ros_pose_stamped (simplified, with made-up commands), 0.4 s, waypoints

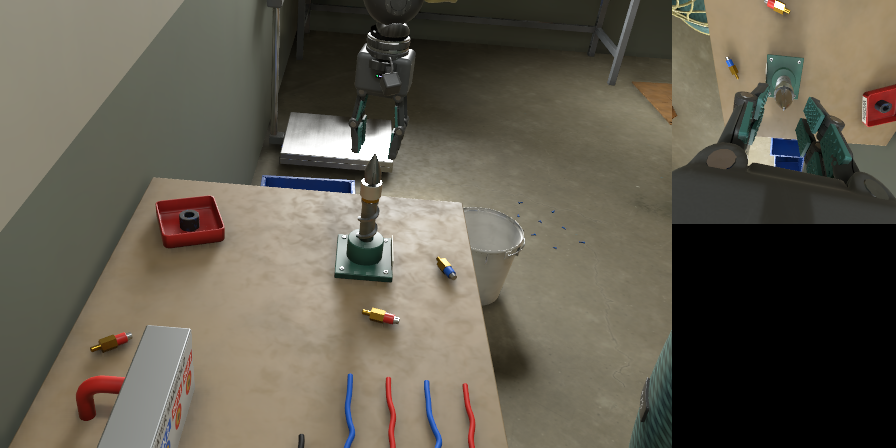R 664 -212 242, 0 0 -100, 99 13 0, 46. Camera 383 778 751, 27 -79 -55, -93 -36 7
pose: {position: {x: 0.6641, y: -0.2125, z: 0.2416}, orientation: {x: 0.661, y: 0.750, z: 0.002, w: 0.002}}
gripper: {position: 0.0460}

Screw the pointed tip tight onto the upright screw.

pose: {position: {x: 0.6316, y: -0.1566, z: 0.2895}, orientation: {x: 0.607, y: 0.794, z: 0.001, w: 0.000}}
gripper: {position: 0.0860}
